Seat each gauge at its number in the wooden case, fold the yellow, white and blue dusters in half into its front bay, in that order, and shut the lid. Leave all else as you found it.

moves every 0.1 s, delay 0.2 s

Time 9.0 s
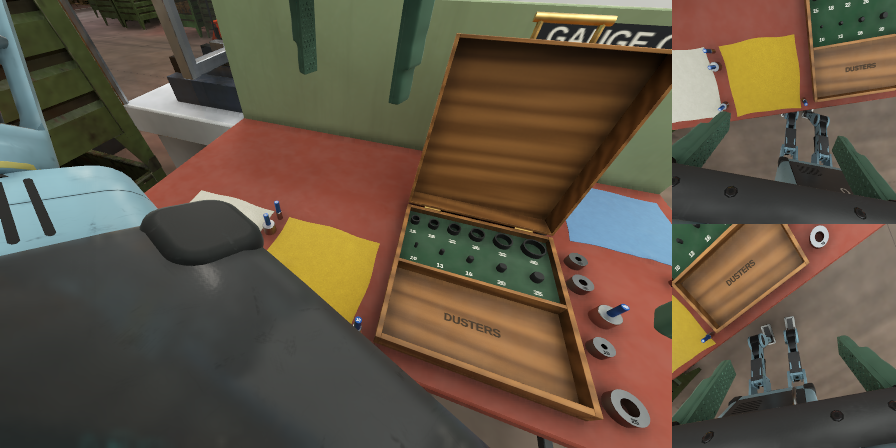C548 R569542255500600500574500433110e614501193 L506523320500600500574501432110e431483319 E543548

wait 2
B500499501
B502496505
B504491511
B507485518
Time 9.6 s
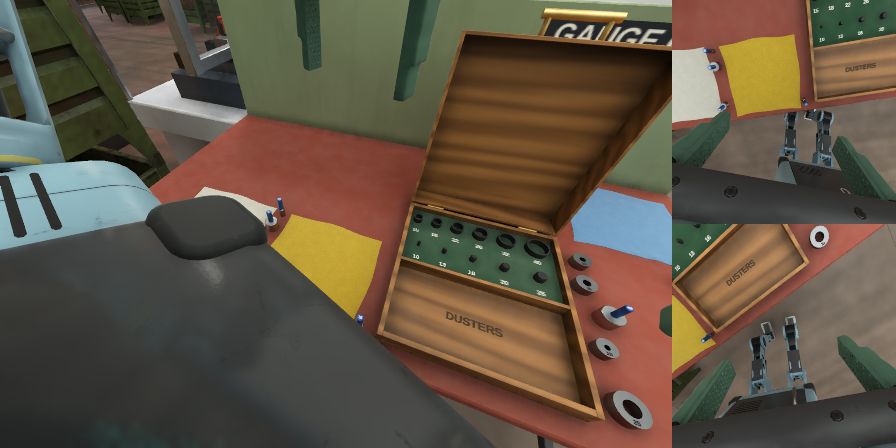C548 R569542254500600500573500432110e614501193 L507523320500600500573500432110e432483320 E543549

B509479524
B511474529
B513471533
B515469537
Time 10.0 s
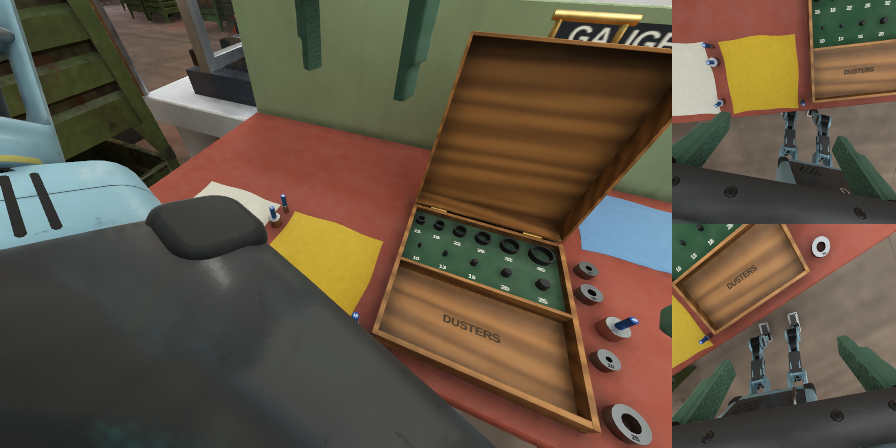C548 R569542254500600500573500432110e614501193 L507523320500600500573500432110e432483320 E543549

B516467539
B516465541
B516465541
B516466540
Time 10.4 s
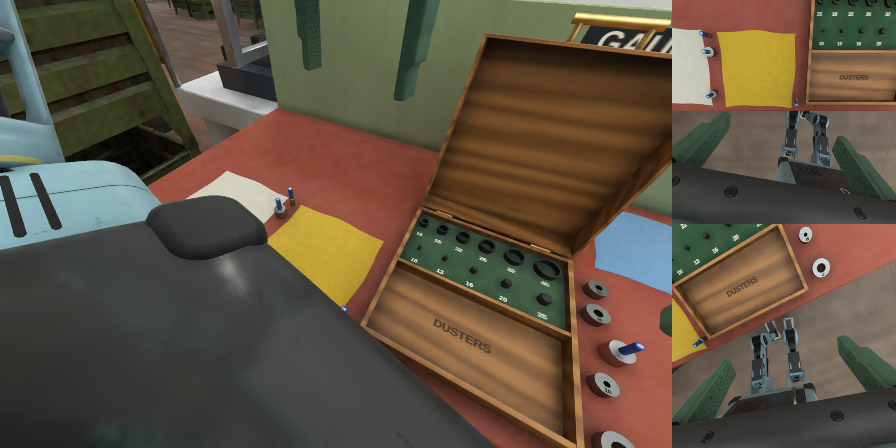C548 R569542254500600500573500432110e614501193 L507523320500600500573500432110e432483320 E543549

B515467538
B514470536
B512473532
B510477526
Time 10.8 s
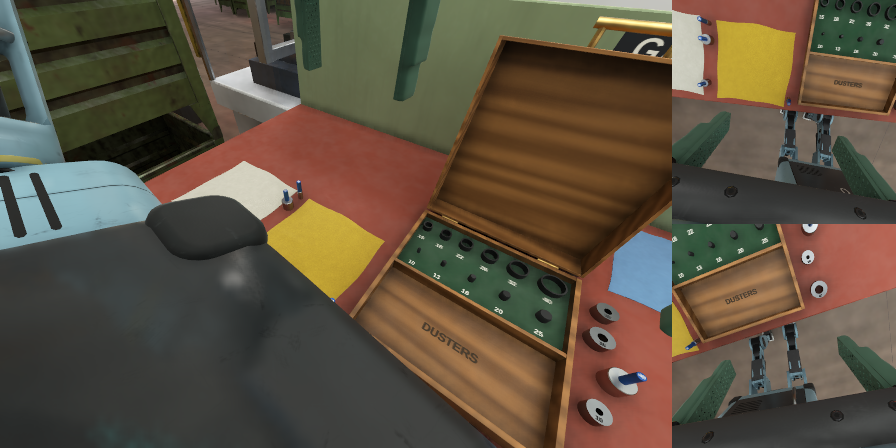C548 R569542254500600500573500432110e614501193 L507523320500600500573501432110e432483320 E543549

B508482521
B506487515
B503493509
hold
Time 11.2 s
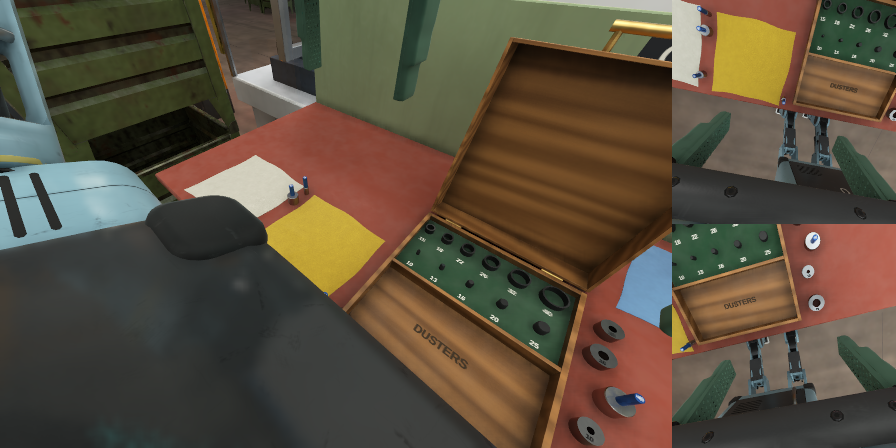C548 R569542254500600500573500432110e613501193 L507523320500600500573501432110e431483320 E543549

hold
hold
hold
hold
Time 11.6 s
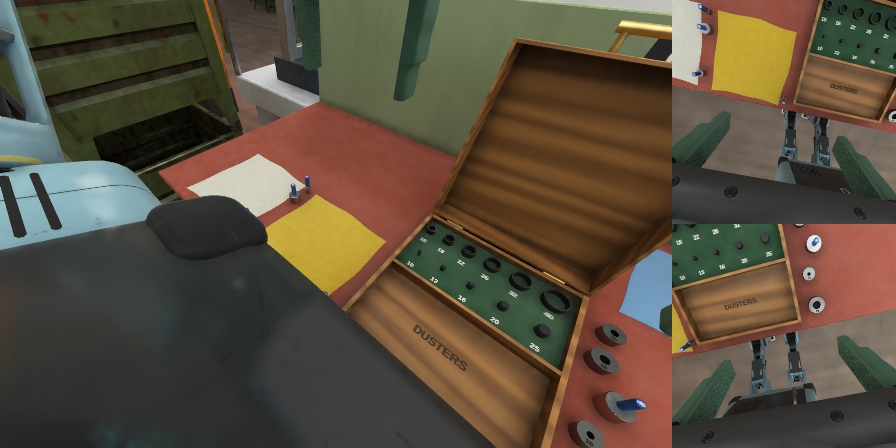C548 R569542254500600500573500432110e614501193 L507523320500600500573500432110e432483320 E543549

E495500
E474496
E442491
E409485
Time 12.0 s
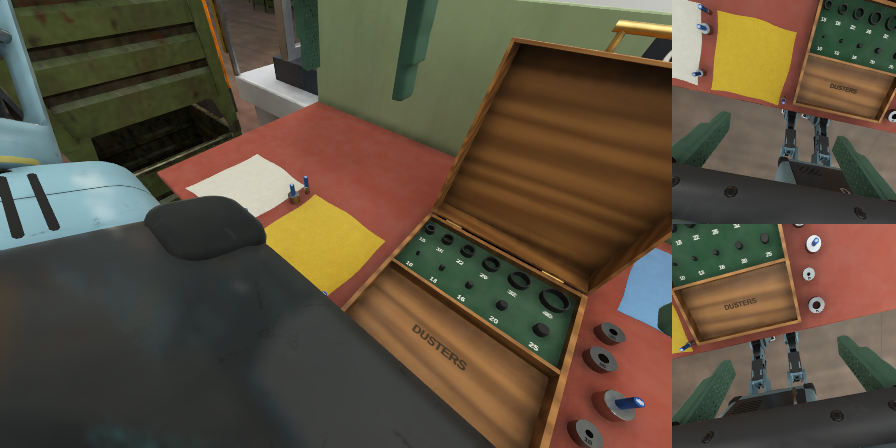C548 R569542256500600500575500434110e615501196 L504523320500600500575501434110e429483318 E541548

E386480
E379479
E391481
E419486
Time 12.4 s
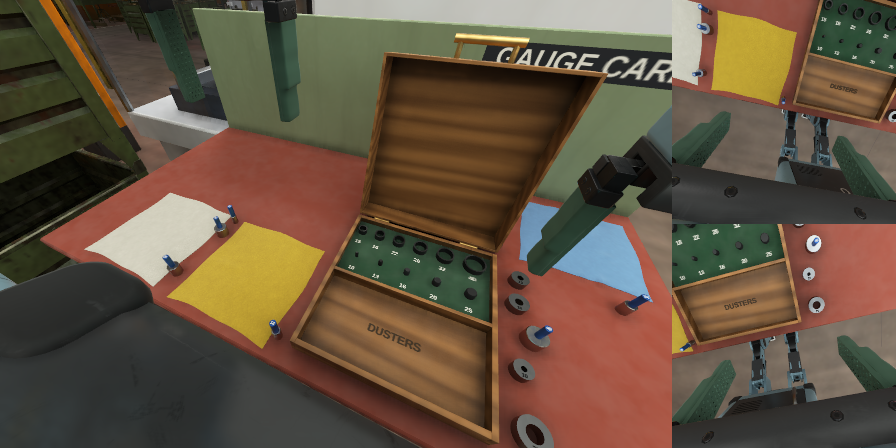C544 R552543280500600500596500472110e619503246 L466525311499600500596501472110e399484277 E516544

hold
hold
hold
hold
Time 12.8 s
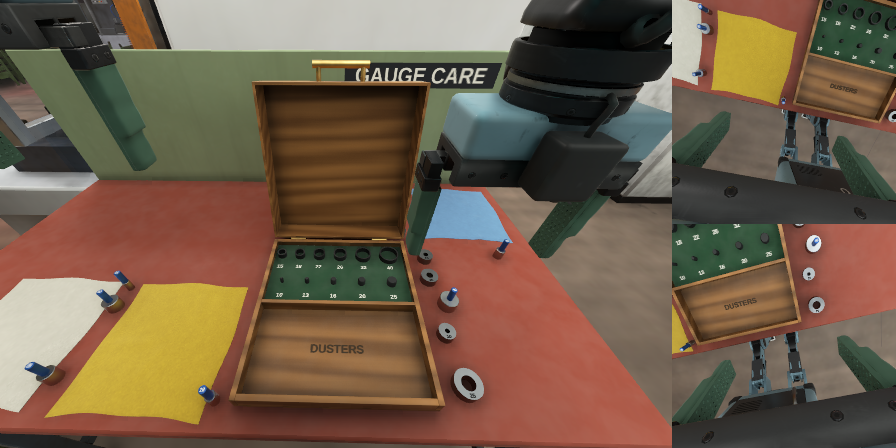C541 R536544291500600500600500500110e610504276 L446526297499600500600501499110e390485246 E501541

hold
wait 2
R503508499500503500497
R508517499500507500491
R513526499500511500500
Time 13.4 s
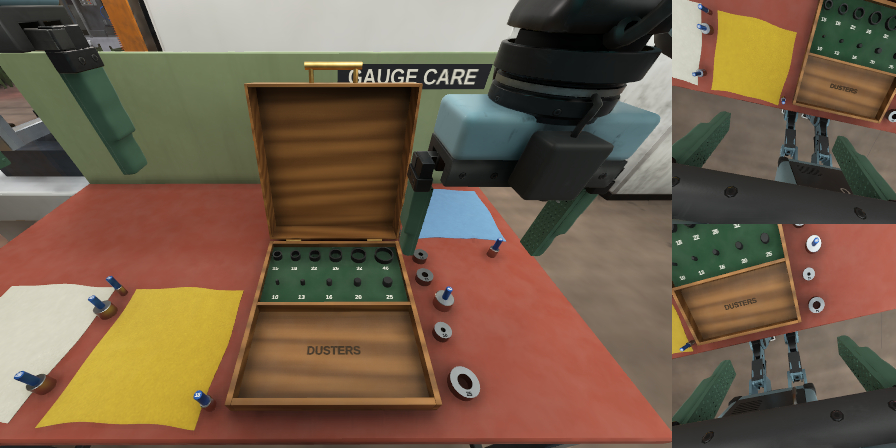C541 R536546291500600500600500499107e611504277 L445526296500600500600500500110e390485245 E500541

R515533498500514500494
R516536497500515500500e518514494
R517536497500515500493e519514492
R517536498500515500500e518516493
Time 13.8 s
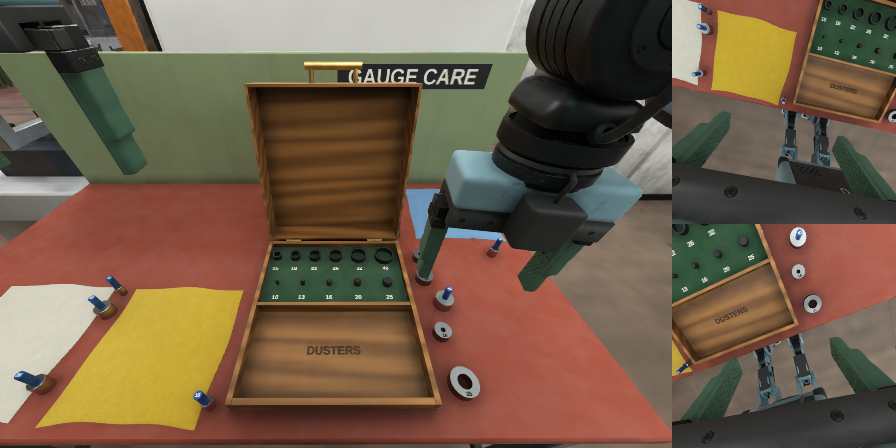C541 R542559290500600500598500479095e617510275 L445526296500600500600500500110e390485245 E500541

R516537498500515500494e516517494
R516536498500515500500
R517536497500515500494
R517535498500515500500
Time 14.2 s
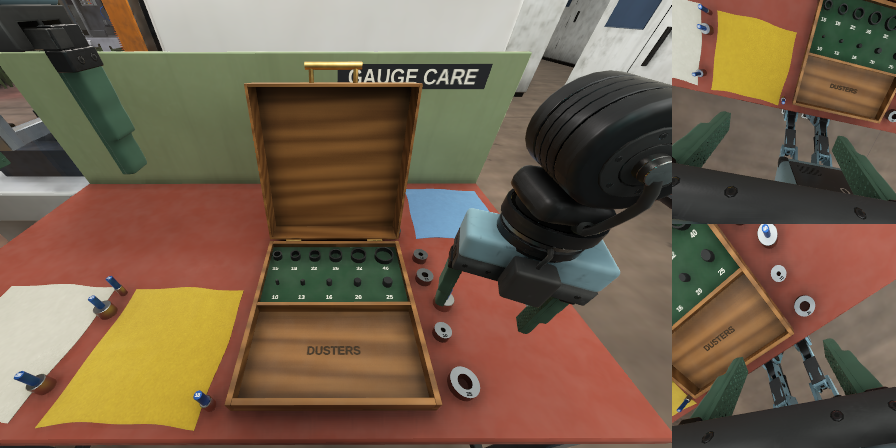C541 R549573290500600500592500460082e623515273 L445526296500600500600500500110e390485245 E500541

R516536498500515500494
R515536498500515500500e512517493
R514536497500514500500e511516493
R511537498501510500500e508516496
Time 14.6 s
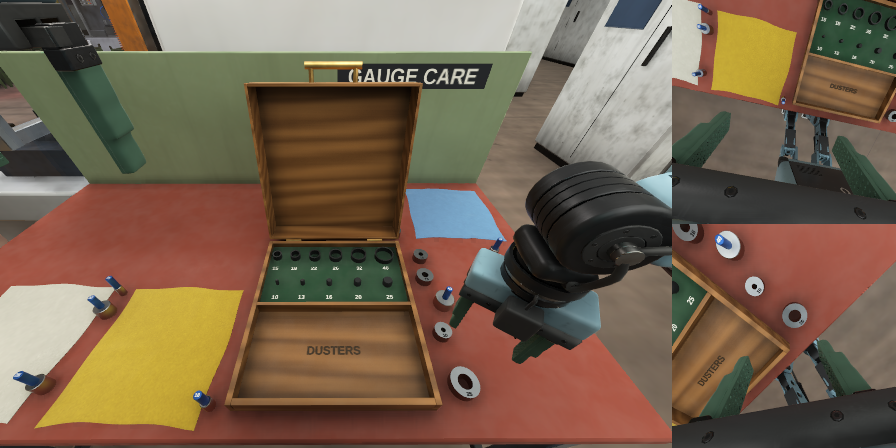C541 R557591289500600499578500438070e631526269 L445526296499600500600501500110e390485245 E500541

R508540498500506500500
R505537498
R502534498500501500497
R500527499501500500497
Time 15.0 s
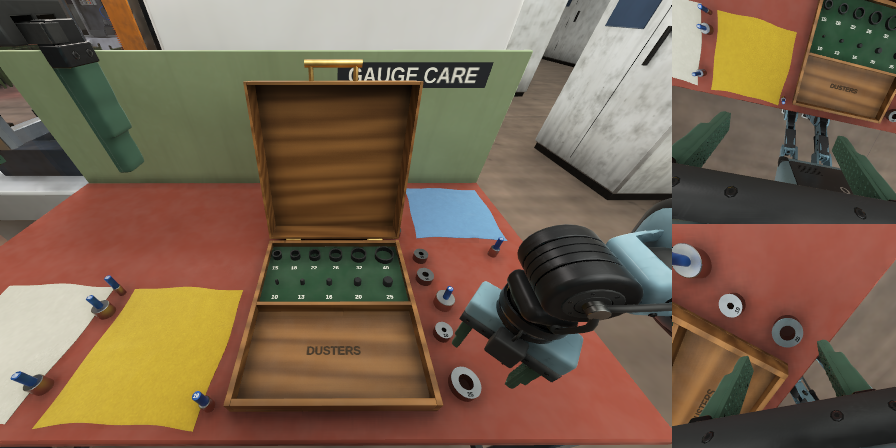C541 R560607287500600499571500429070e633534268 L445525296500600500600500500110e390485245 E500541

R500518500
R500508500
R500502500
hold
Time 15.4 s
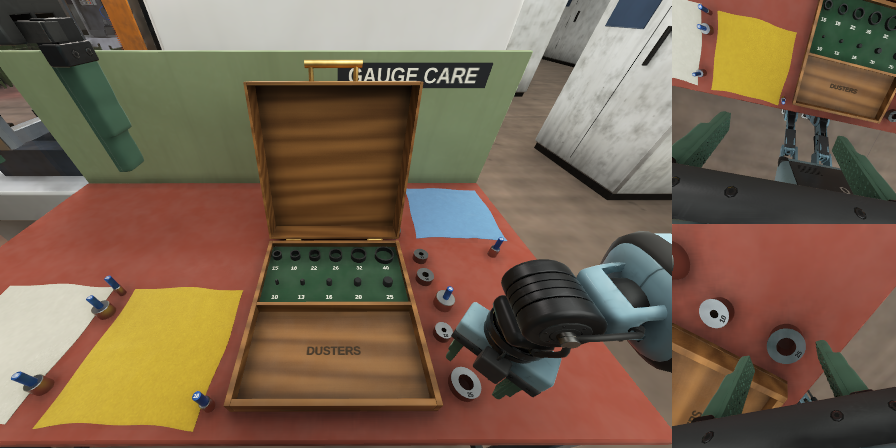C541 R560616287500600500571500429067e632538270 L445525296499600500600501500110e390485245 E500541

hold
R500504499
R499508498
R498513498
R498517498e494506506
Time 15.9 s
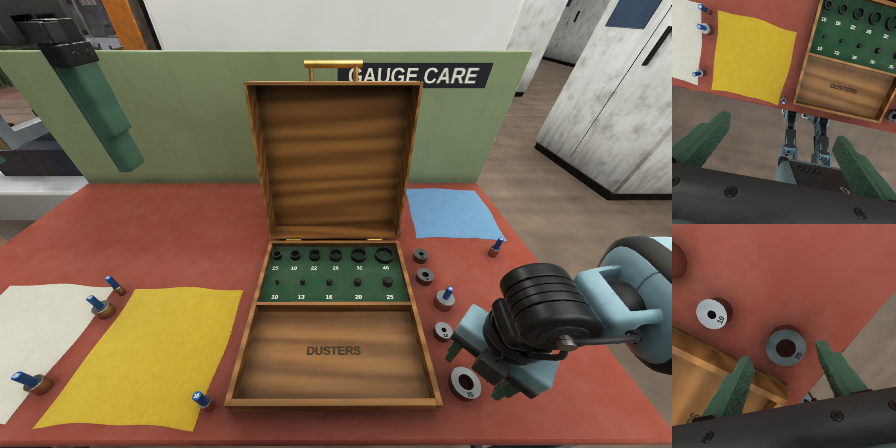C541 R560617287500600500571500429067e632539270 L445525296499600500600501500110e390485245 E500541

R499517498
R500515499
R501513500
R501508500
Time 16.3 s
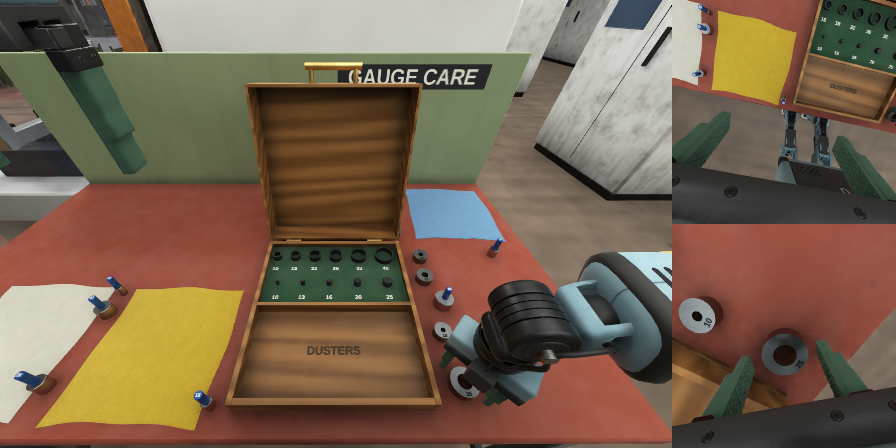C541 R560625286500600500571500429067e631543273 L445526297499600500600501500110e390485245 E500541

R500504500
hold
hold
hold
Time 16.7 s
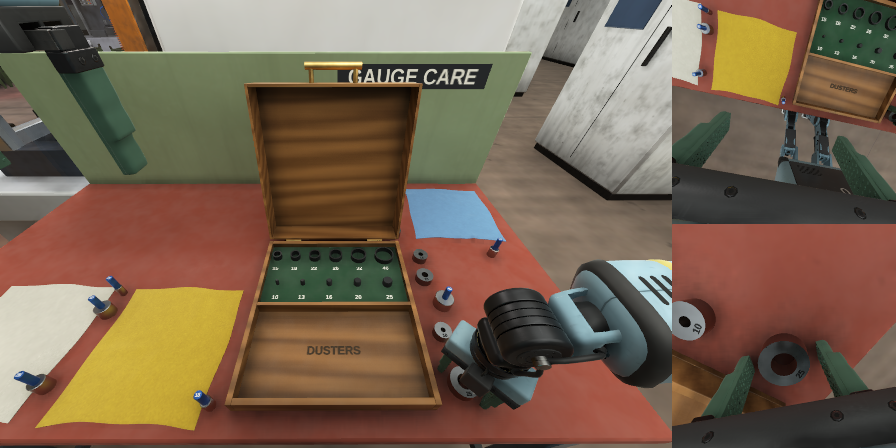C541 R560628287500600500571500429067e631544273 L445526296499600500600501500110e390485245 E500541

R500499500500500500460
R500500500500500500460
R500500500500500500460
R500500500500500500460
R500500500500500500490
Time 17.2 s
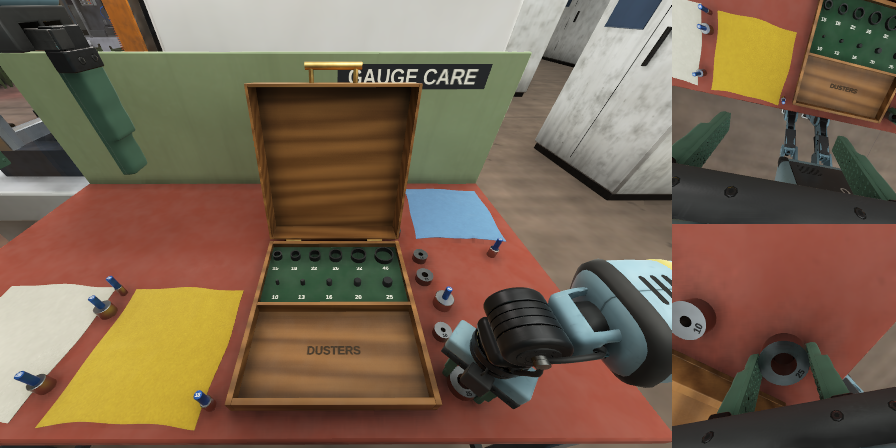C541 R560627287500600500571500429047e630544273 L445526296499600500600501500110e390485245 E500541

R500500500500500500490
R500500500500500500490
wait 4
R500490500
R500479500
R499467502
R497460506e501478496
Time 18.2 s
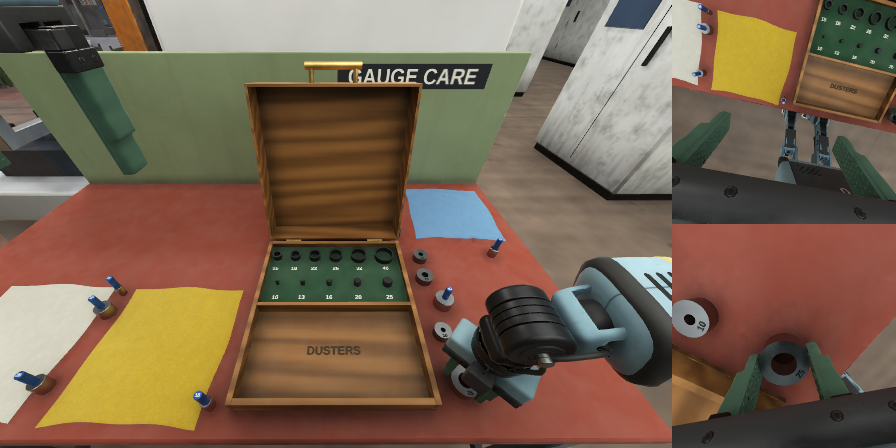C541 R560623286500600500571500429047e631542272 L445526296499600500600501500110e390485245 E500541

R490467517e492479507
R484479529e482486518
R481490537e477491523
R479496540500500500500
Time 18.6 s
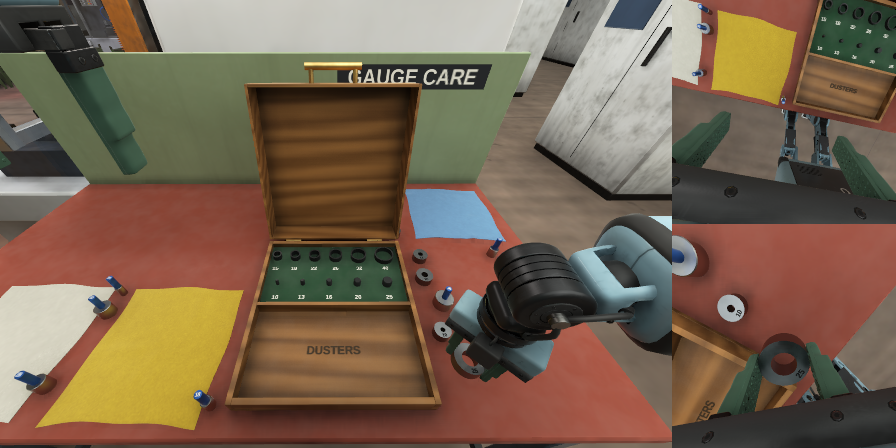C541 R556610294500600500571500429047e628534275 L445526296499600500600501500110e390485245 E500541

R479499540
R479500540
R479500540
R479500540
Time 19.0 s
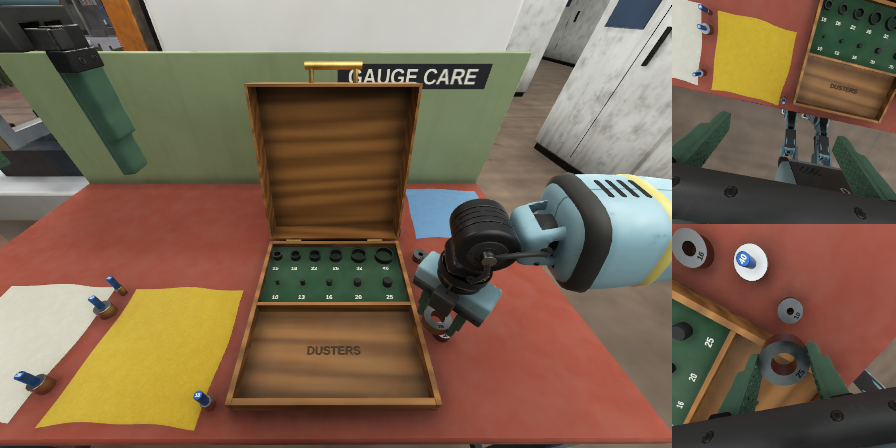C541 R547609311500600499571500429047e616534285 L445526296499600500600501500110e390485245 E500541

R479500540e471501518
R480500539e469500517
R482504536
R485509530
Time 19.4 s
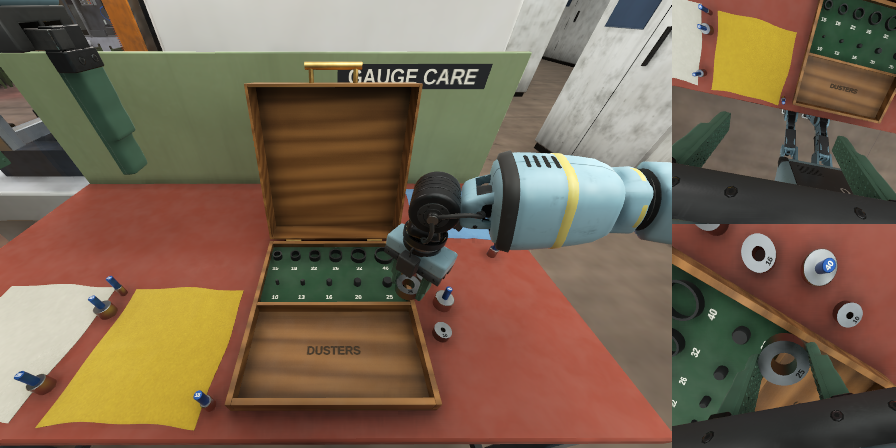C541 R537609329500600499571500429047e603535294 L445526297499600500600501500110e390485245 E500541

R491513517
R497514506
hold
R501502499
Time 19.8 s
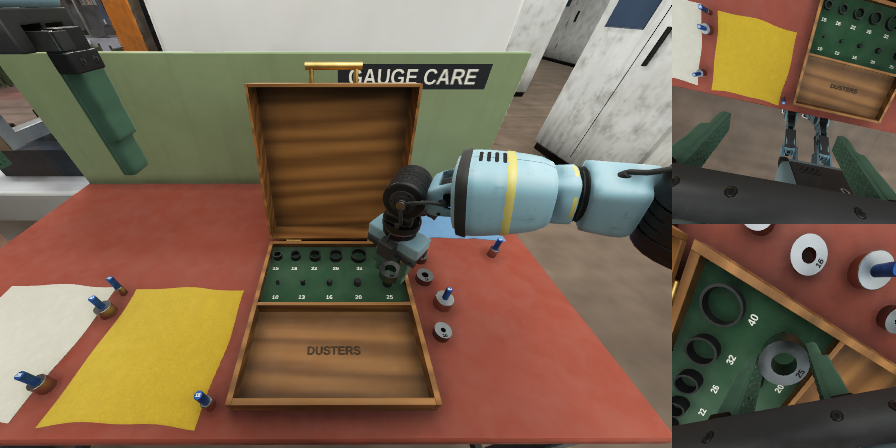C541 R533614337500600500571500429047e596539297 L445526297499600500600501500110e390485245 E500541

hold
hold
hold
hold
R500500500
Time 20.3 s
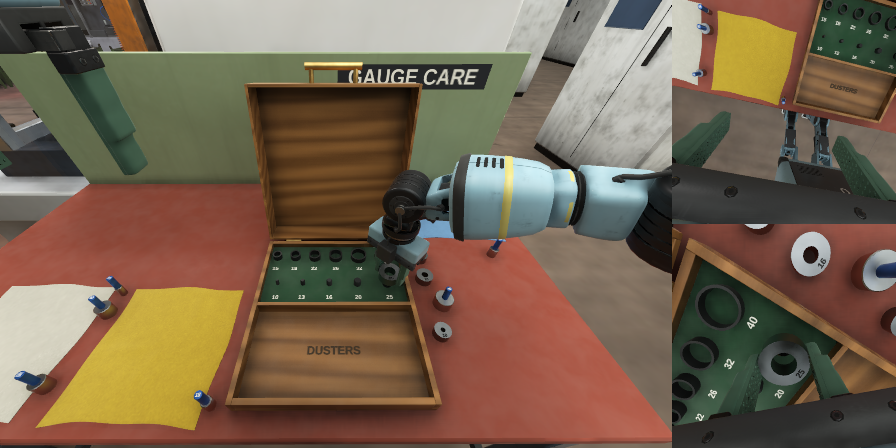C541 R533615337500600500571500429047e596539297 L445526297499600500600501500110e390485245 E500541

R500502500
R500503500
R500504500
R500504500
R500504500
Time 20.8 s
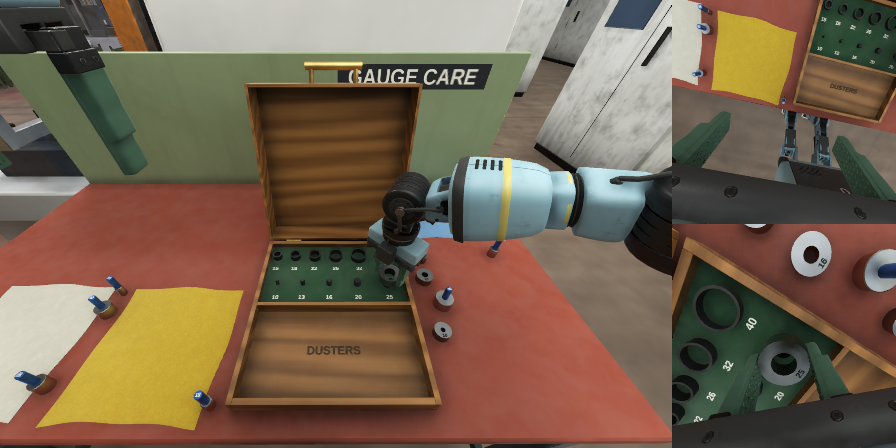C541 R533617337500600500571500429047e596540297 L445526297499600500600501500110e390485245 E500541

R499504500
R499505500
R500505500
R500504499
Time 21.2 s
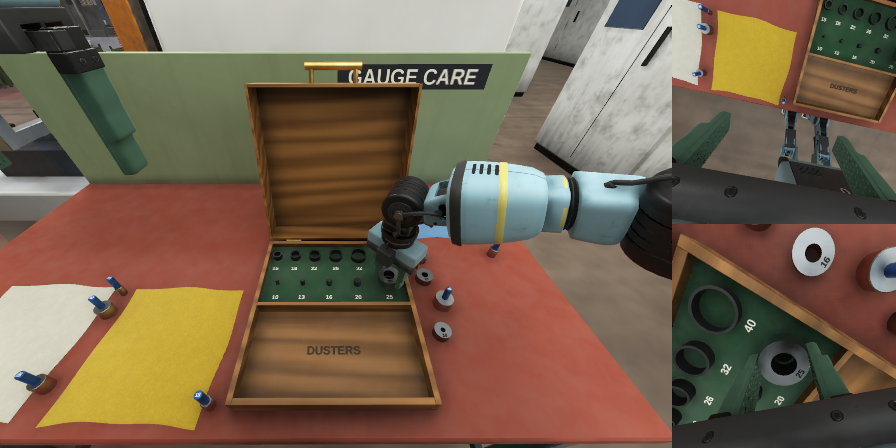C541 R533619337500600500571500429047e595541298 L445526297499600500600501500110e390485245 E500541

R500504499
R500504500
R500504500
R500504500
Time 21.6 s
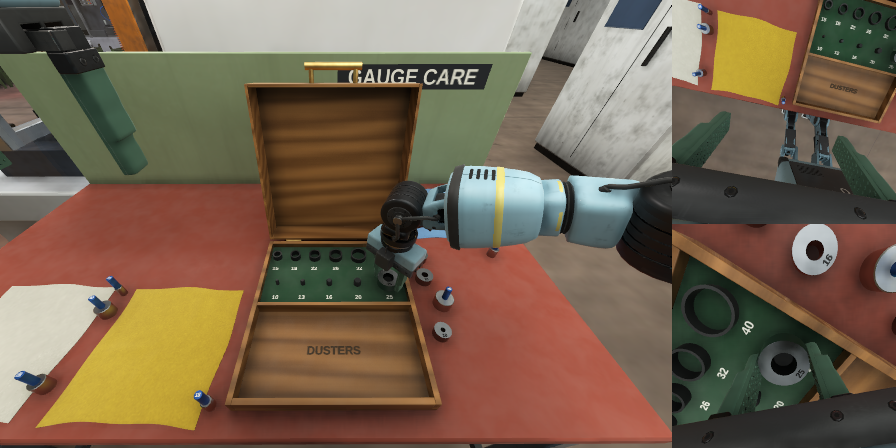C541 R533621337500600500571500429047e595543298 L445526297499600500600501500110e390485245 E500541

R500504500
R500504500
R500499500
hold
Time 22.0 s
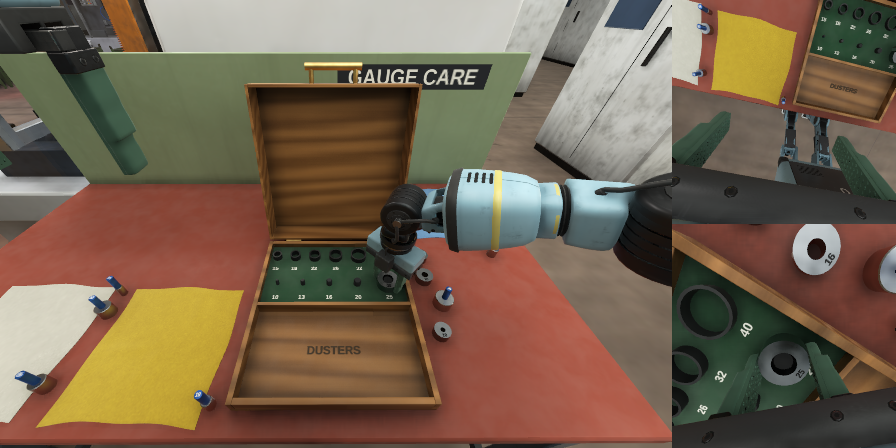C541 R533622337500600500571500429047e595543298 L445526297499600500600501500110e390485246 E500541

hold
hold
hold
hold
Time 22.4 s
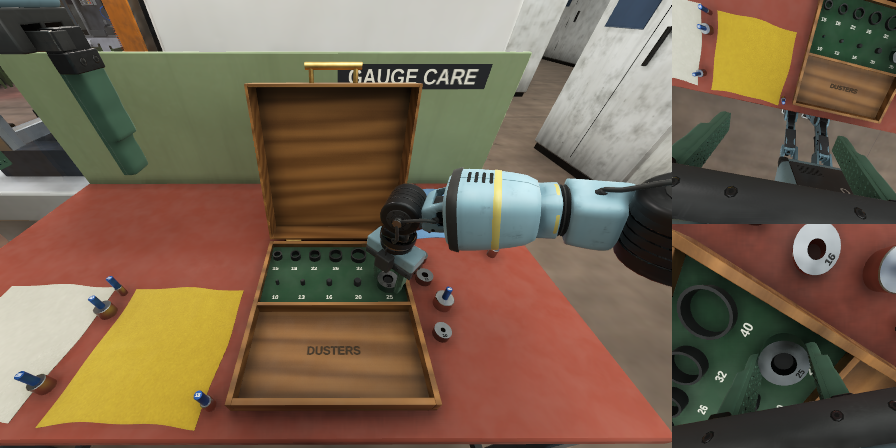C541 R533622337500600500571500429047e595543298 L445526297499600500600501500110e390485245 E500541

R500500500500500500510
R500500500500500500509
hold
hold
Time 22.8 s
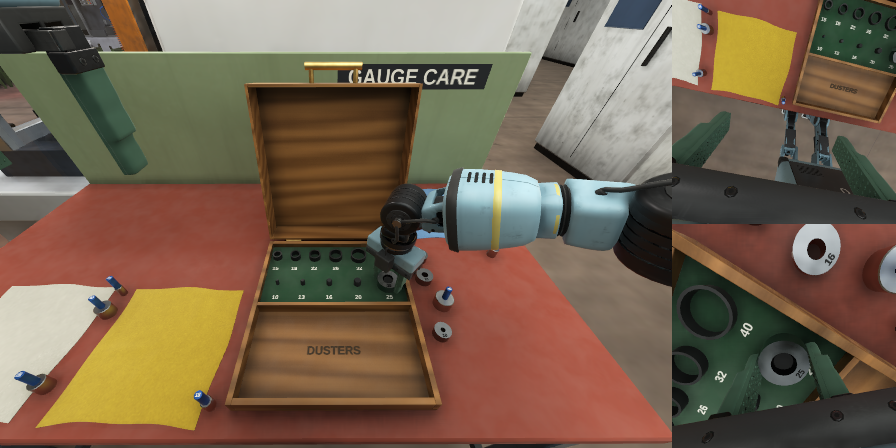C541 R533622337500600500571500429056e595543298 L445526297499600500600501500110e390485245 E500541

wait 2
R500492500
R500482499
R502472498
R505468494500500499500
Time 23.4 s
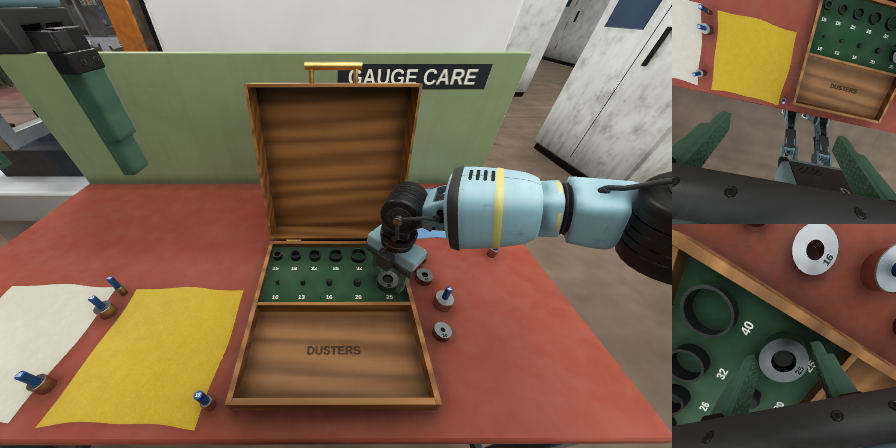C541 R533619337500600500571500429056e595543298 L445526297499600500600501500110e390485245 E500541

R513474485
R521485477500500500497
R526494472
R526498471
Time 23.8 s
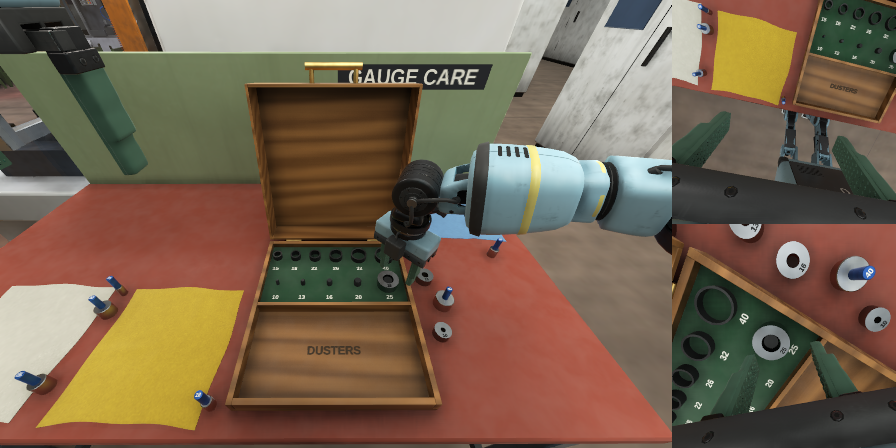C541 R537608332500600500571500429056e600536295 L445526297500600500600500500110e390485245 E500541

R526501470e528495481
R526501471499500500497
R525503472
R523509474
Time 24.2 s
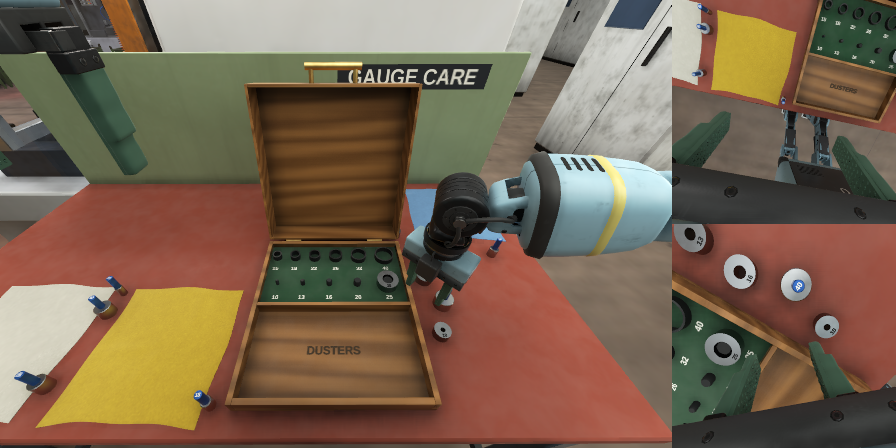C541 R550607318500600500571500430050e617534285 L445526297500600500600500500110e390485245 E500541

R517521481
R509532490
R503535496
R501533499e496513505
